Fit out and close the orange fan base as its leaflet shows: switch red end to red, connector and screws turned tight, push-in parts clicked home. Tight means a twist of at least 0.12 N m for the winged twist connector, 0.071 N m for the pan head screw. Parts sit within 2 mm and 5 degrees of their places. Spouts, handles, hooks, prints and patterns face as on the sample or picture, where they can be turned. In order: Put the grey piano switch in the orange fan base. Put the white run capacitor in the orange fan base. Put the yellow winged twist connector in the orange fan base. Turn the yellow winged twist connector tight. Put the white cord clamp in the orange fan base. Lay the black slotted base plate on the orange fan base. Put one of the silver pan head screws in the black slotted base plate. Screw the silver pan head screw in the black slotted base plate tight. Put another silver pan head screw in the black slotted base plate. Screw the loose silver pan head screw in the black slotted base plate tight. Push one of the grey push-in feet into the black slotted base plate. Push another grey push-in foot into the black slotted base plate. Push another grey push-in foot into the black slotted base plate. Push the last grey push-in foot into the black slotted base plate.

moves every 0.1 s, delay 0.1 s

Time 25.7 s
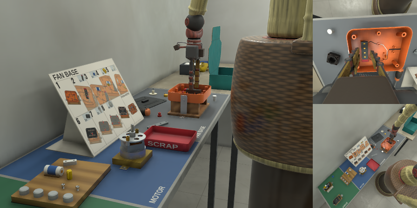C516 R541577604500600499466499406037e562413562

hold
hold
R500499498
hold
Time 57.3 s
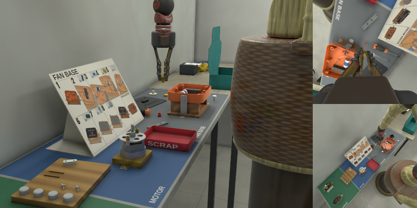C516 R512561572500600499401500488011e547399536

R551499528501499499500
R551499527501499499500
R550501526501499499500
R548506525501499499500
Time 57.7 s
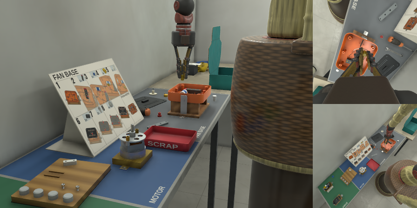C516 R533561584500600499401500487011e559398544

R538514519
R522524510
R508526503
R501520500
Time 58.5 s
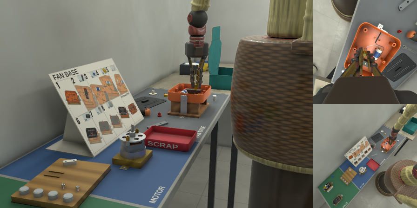C516 R543573590501600499401501486011e562407553

hold
R499499499500497500500
R498500499500493500500
R498502499500489500500
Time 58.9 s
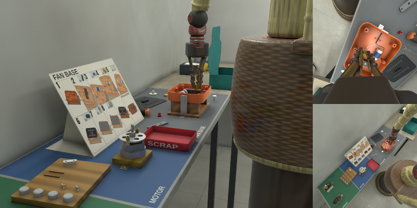C516 R543574590501600499402501481011e562408553

R499503499500488501500
R499505498500492501500
R500506498
R500506498
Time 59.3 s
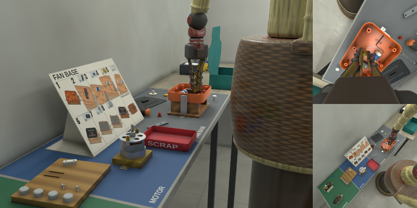C516 R543576590500600499405500469011e561410555

R500504499
R500502499
hold
hold
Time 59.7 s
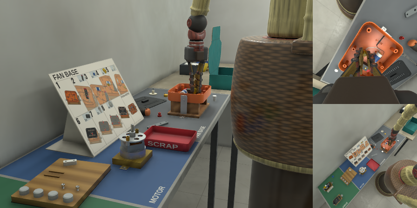C516 R542578590500600499405500470011e561411555

R501498498
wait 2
R500498498
R500498497
hold
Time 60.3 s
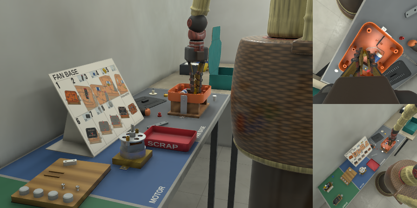C516 R542578589500600499405500470011e561411555

hold
R501501498
R501503498
R501505498
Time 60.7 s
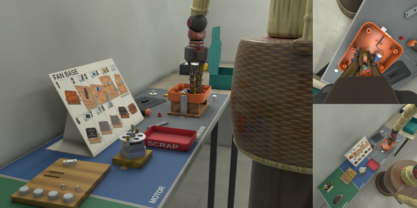C516 R542578589500600499405500470011e561412555

R501504498
hold
R501501497
hold
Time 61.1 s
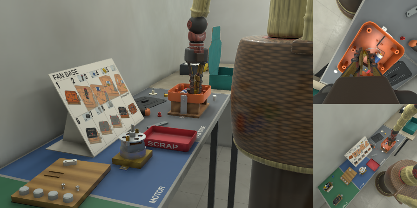C516 R542580589500600499405500470011e561412556

hold
R501501497500513500500
R501501497500528500500
R501501498500541500500
R501501498500549499500
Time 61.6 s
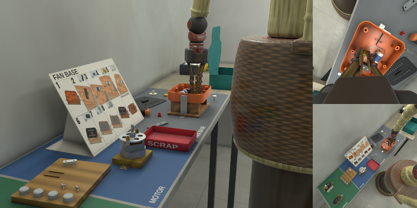C516 R542580590500600500400500495010e561412556

R501501498500553500500
R501501498500554500500
R501501498499554500500
R501501498499554500500
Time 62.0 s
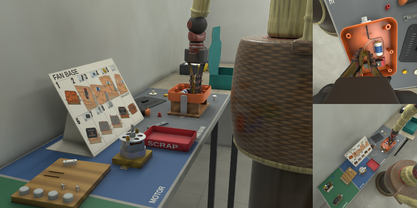C516 R542580590501600500424500565010e561413556

R501501498500555500500
R501501498500555500500
R501501498500554500500
R501500498500554500500
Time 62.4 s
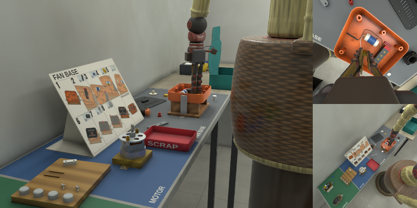C516 R543580590500600500492500600010e561413556

R501500498500554500500
R501500498500554500500
R501500498500555500500
R501500498500555500500
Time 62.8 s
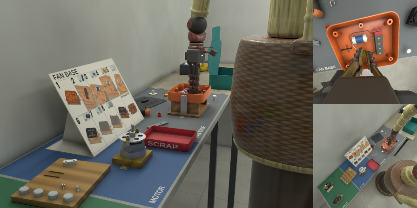C516 R543580590501600499564500576010e561413556

R501500497500554500500
R501500497500554500500
R501500497500554500500
R501500497500555500500
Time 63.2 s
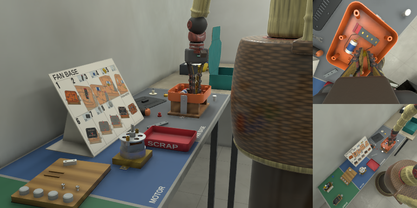C516 R543580590501600499600500509010e561413556

R501500497500555500500
R501500497500554500500
R501500497500554500500
R501500497500554500500
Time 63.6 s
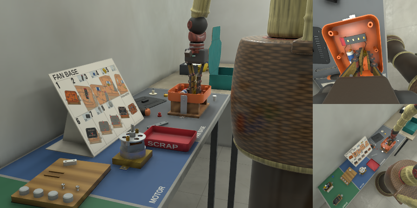C516 R543580589500600499577499436010e561413555

R501500497500554500500
R501500497500555500500
R501500497500555500500
R500499497499554500500
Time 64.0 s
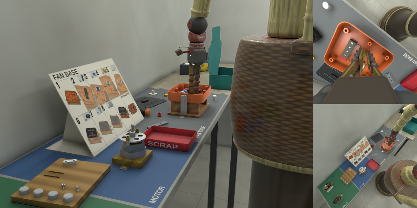C516 R543580589500600500509500400010e561413555

R500499498499554500500
R501499498500553500500
R501499497500546500500
R501499497500535500500
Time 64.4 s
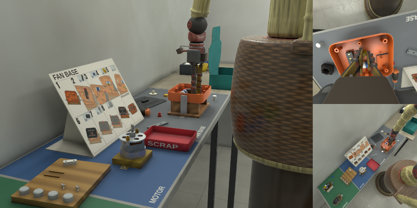C516 R542580589500600500438500422010e561413555

R501499497500520500500
hold
hold
hold
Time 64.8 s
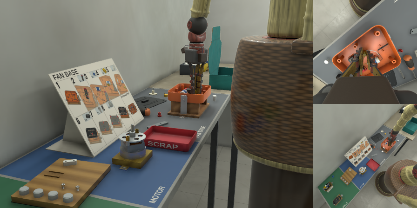C516 R542580589500600500420500440010e561413555

R501499497499500500512
hold
hold
hold
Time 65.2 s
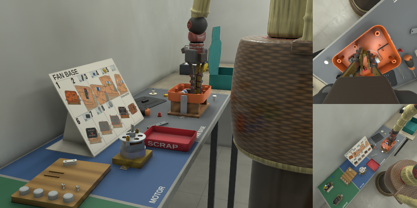C516 R542580589500600499420500440010e561413555

hold
hold
hold
hold
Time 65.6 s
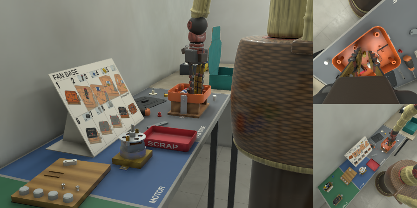C516 R543580589500600499420499440023e561413555

R500494500500495500500
R500486499501488500500
R500484499501475500500
R500490498500459500500
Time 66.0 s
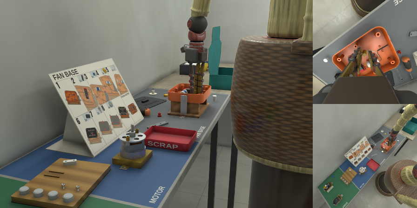C516 R542577589500600499428500431023e562410553

R500497499500449500500
R500499500500446500500
R501499500500445500500
R501498499500445500500
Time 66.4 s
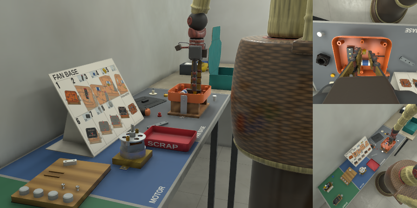C516 R542576589500600499493499400023e562410554

R501498498500445500500
R500498498500446500500
R500498498500446500500
R500498499500445500500
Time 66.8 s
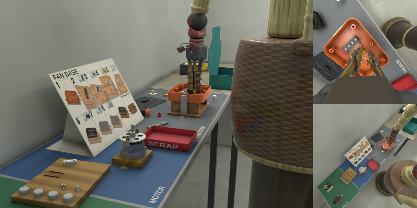C516 R543576589501600499566499425023e562410553

R501498499500445500500
R501499499500446500500
R500499499500446500500
R500498499500445500500
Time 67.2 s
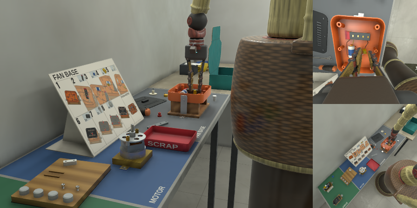C516 R543576589501600499600499495023e562410553

R500498499500445500500
R501498499500445500500
R501498499500445500500
R500498499500446500500
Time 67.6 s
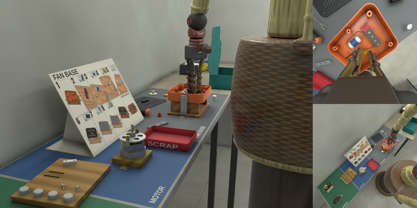C516 R543576589501600499573500569023e562410553

R500499498500446500500
R500499498500445500500
R501498499500445500500
R500498499500445500500
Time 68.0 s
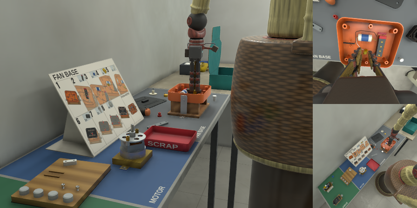C516 R542576589501600499502501600023e562410553

R500498499500446500500
R500498498500446500500
R501498499500445501500
R501499498500445501500
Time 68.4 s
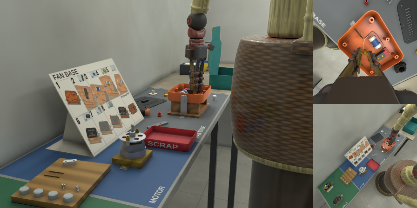C516 R542576589501600499430501571023e562410553

R501499499500446500500
R500498499500445500500
R499501499500453500500
R500507498500466500500
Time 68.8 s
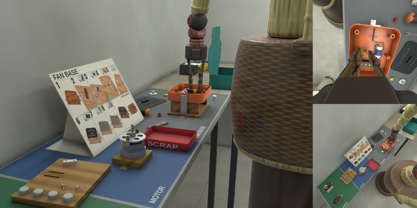C516 R542576589500600499400500500023e562410554

R501510498500481500500
R501507499501492500500
R500502500
hold
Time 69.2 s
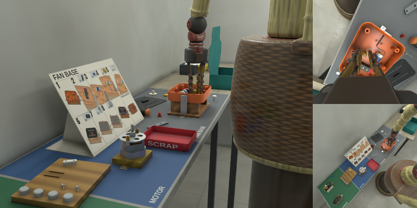C516 R542580589501600499403501475023e561413555

hold
R501498498500500500486
hold
hold
hold
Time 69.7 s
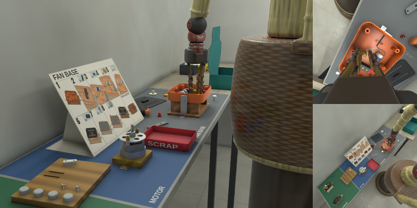C516 R543580589501600499403501475019e561413555

R500498499
hold
hold
R500498499500500500495
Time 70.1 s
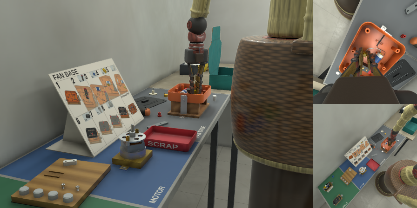C516 R543580589501600499403501476011e561413555

hold
hold
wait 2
R500498499500502501500
R500498499500513500500
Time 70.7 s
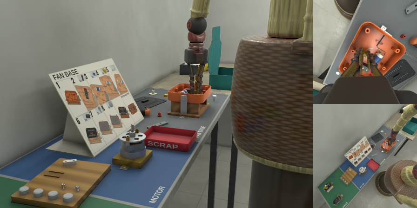C516 R543580589501600499403501476011e561413555

R500498499500526500500
R500498499500539500500
R500498499501548500500
R501498499501552500500
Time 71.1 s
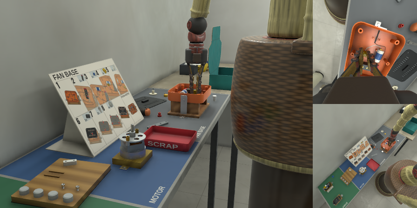C516 R542580589500600499402501519011e561413555

R501498498500553500500
R501498498500553500500
R501498498500552500500
R501498498500553500504
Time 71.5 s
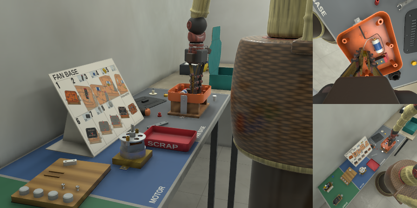C516 R542580589500600500442501582011e561413555

R501498498500553500500
R501498497500553500500
R501498497500553500500
R501498497500553500500
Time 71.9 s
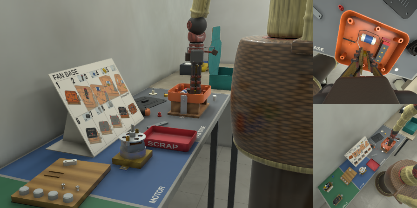C516 R542580590500600500516500599011e561413555

R501498497500553500500
R501498497499552500500
R501498497499552500500
R501498496500553500500
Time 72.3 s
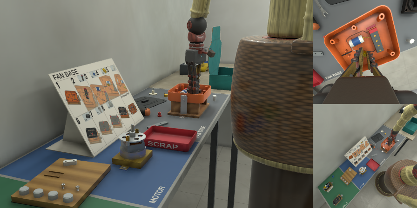C516 R543580590501600499580500560011e561413555

R500498496500553500500
R500498496500553500500
R500498497500553500500
R500498497500553501500
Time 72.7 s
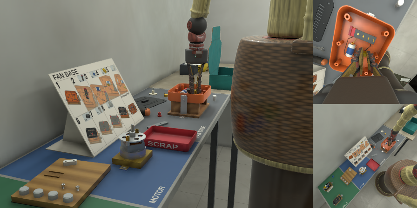C516 R543580590501600500599499487011e561413555

R500498497500553501500
R499498497500553500500
R499498497499552500500
R499498497500552501500
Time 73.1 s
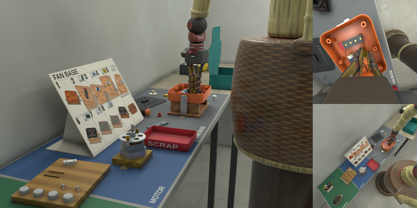C516 R543580590501600500562499422011e561414555

R499498497500553501500
R499498498500553500500
R499498498500553500500
R499498498500553501500
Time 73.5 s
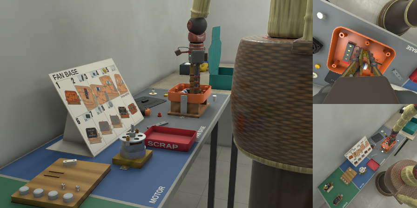C516 R543580589501600499490499400011e561414555

R500498498500551501500
R500498498500544500500
R500498498500535500500
R500498498500520500500
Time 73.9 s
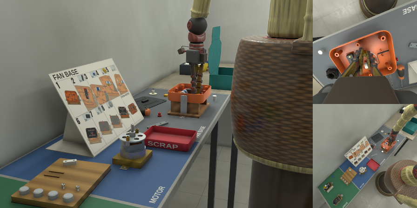C516 R543580589501600499430500429011e561414555

hold
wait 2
R500498498500500500511
hold
hold
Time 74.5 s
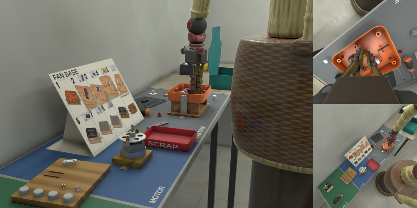C516 R543580589501600499422500438010e561414555

hold
hold
hold
hold
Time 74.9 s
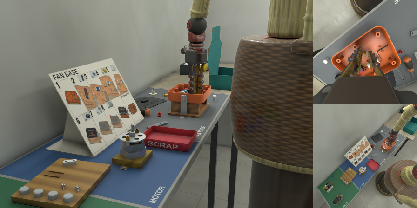C516 R542580589501600499422500438022e561414555

hold
R500494499500495500500
R500487499500488500500
R500485499500475500500
R501491498500459500500
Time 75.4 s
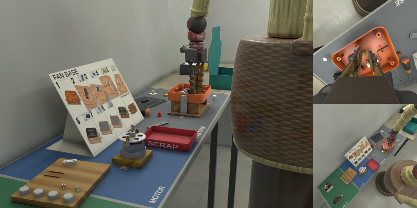C516 R542577589501600499430500429022e562411553

R501497498500449500500
R500499499500446500500
R500498499500445500500
R501498499500445501500
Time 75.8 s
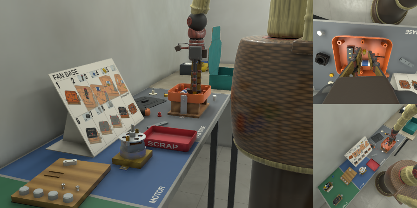C516 R542577589501600499496499400022e562410553

R501498499500446501500
R501498499500446500500
R500498499500445500500
R500499498500445500500
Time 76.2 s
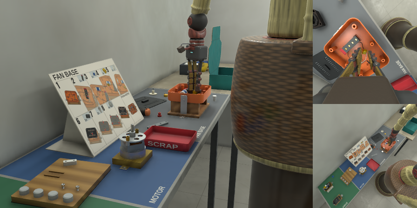C516 R543576589500600499568499427022e562410553

R500499498500445500500
R501498499500445500500
R501498499500446500500
R501498499500446500500
